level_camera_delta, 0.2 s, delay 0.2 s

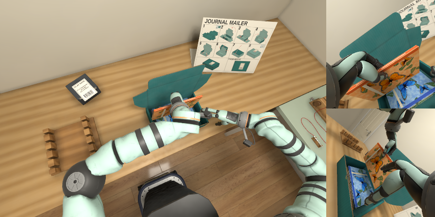R 252 584 192, -39 91 17, -83 -43 36, 81, tips 12 -10 103, 18 88 105, 4 89 105. L 108 541 238, 21 96 17, 37 9 -93, 2, tips 13 -31 104, 18 -45 105, 3 -45 104. Base. Camera 774, 8 93 37, 100 -9 0

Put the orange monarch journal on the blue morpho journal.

R500500500500500500500t500501501i500500499m500500500 L522500509501501500498t504473486i498519491m501509496 B500500500
